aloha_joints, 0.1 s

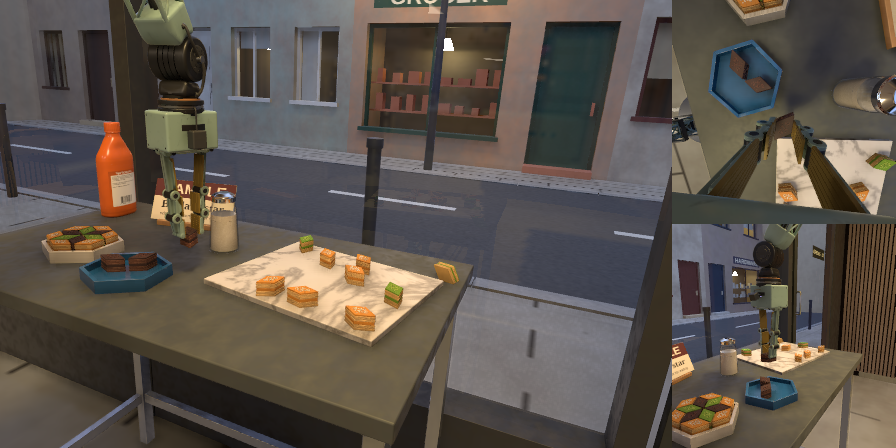R joints -8 33 114 -1 33 -66, 715 93 118, 1 0 -100, 96 -26 1, 32. Torso joints 223. Base. Camera -41 -590 420, 88 39 -28, 42 -91 5
[-0.139, 0.569, 1.982, -0.012, 0.578, -1.154, 0.18, 0.223, 0.000, 0.000, 0.000]

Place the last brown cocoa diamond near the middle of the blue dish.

[-0.187, 0.541, 2.050, 0.010, 0.552, -1.094, 0.18, 0.223, 0.000, 0.000, 0.000]
